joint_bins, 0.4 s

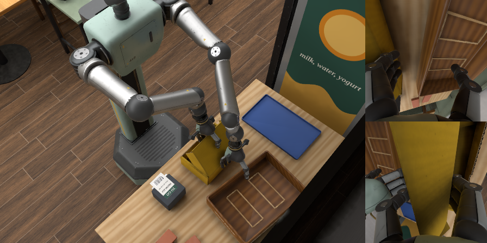R joints 98 6 -120 96 -60 -18 -2, 563 2 156, 39 1 -92, -92 -3 -39, 57, tips 0 -35 144, 23 40 146, 0 40 146, -23 40 146. L joints 86 -2 -125 46 -43 13 -31, 721 -3 100, 27 -17 -95, 96 0 27, 110, tips 0 65 145, 23 -62 146, 0 -63 146, -23 -63 147. Torso joints 796. Base. Camera 1070 -594 1646, -40 34 -85, 71 70 -5

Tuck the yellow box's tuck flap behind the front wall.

126 127 126 125 131 122 126 109 128 118 130 128 133 128 128 134 128 128 134 128 128 128 128 129 128 128 128 223 128 128 128 128 127 128 128 128 129 128 128 128 128 128 128 128
